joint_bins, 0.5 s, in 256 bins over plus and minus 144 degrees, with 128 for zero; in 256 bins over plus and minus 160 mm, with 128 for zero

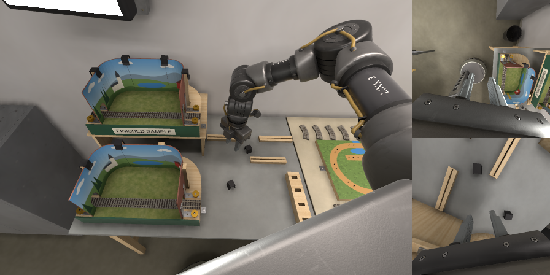R joints 89 33 -122 93 -58 -2 40, 521 -283 132, 0 1 -100, -94 -34 0, 38. L joints 164 59 -134 136 -84 39 -150, 330 400 498, 0 -1 -100, 82 -57 0, 31. Torso joints 929. Base. Head -20 52. Camera 121 -26 768, 58 -21 -79, -34 -94 0

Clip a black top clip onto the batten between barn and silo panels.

121 132 128 114 133 131 126 88 128 128 128 128 128 128 128 73 129 128 128 128 128 128
